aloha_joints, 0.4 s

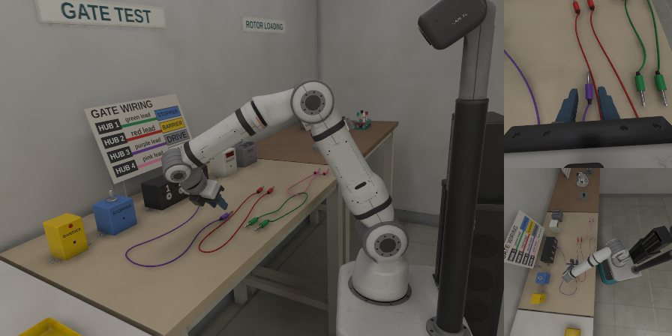R joints -12 20 98 -35 87 130, 522 -35 57, -20 -63 -75, -95 31 0, 31. Torso joints 292. Base. Camera 144 885 463, 26 -92 -29, -96 -25 -8
[-0.205, 0.352, 1.707, -0.616, 1.510, 2.272, 0.28, 0.292, 0.000, 0.000, 0.000]

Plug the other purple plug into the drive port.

[-0.196, 0.360, 1.723, -0.615, 1.491, 2.285, 0.20, 0.291, 0.000, 0.000, 0.000]
